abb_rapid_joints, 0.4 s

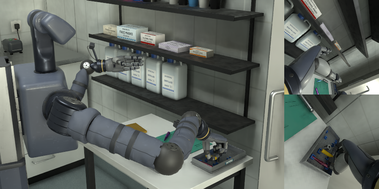R joints 67 41 -76 96 38 -65 39, 634 -188 827, 12 -20 -97, 95 31 6, 1, tips 18 34 106, 19 56 108, 7 45 63, -10 43 56, -22 42 51. L joints 11 24 38 122 77 -64 64, 500 349 1108, 49 -86 9, -87 -50 0, 96, tips 15 12 123, 21 -106 124, 4 -106 125, -13 -107 122, -28 -104 102. Torso joints 619. Camera -145 -1388 1589, 35 88 -33, 93 -37 -2
T_ROB_R: MoveAbsJ [66.7,41.4,-76.2,96.0,37.7,-64.7,38.7], vmax, fine, tool0;
T_ROB_R: g_MoveTo 0.7;
T_ROB_R: Set_thumb [17.5,34.4,106.1];
T_ROB_R: Set_index [18.6,55.7,108.2];
T_ROB_R: Set_middle [6.8,44.6,62.6];
T_ROB_R: Set_ring [-10.5,43.3,55.6];
T_ROB_R: Set_little [-22.1,42.0,51.1];
T_ROB_L: MoveAbsJ [11.2,24.4,38.1,122.3,77.4,-64.3,64.1], vmax, fine, tool0;
T_ROB_L: g_MoveTo 96.0;
T_ROB_L: Set_thumb [15.0,12.0,123.1];
T_ROB_L: Set_index [21.1,-105.6,124.2];
T_ROB_L: Set_middle [4.0,-106.2,125.3];
T_ROB_L: Set_ring [-12.6,-106.9,121.5];
T_ROB_L: Set_little [-28.1,-104.4,102.2];
Set_torso [619.3];

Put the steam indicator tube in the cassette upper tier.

T_ROB_R: MoveAbsJ [66.1,41.1,-76.4,95.7,36.4,-64.7,39.6], vmax, fine, tool0;
T_ROB_R: g_MoveTo 0.0;
T_ROB_R: Set_thumb [17.6,39.3,104.2];
T_ROB_R: Set_index [19.6,50.5,104.8];
T_ROB_R: Set_middle [6.8,44.1,62.9];
T_ROB_R: Set_ring [-10.2,42.8,55.7];
T_ROB_R: Set_little [-21.5,41.3,51.2];
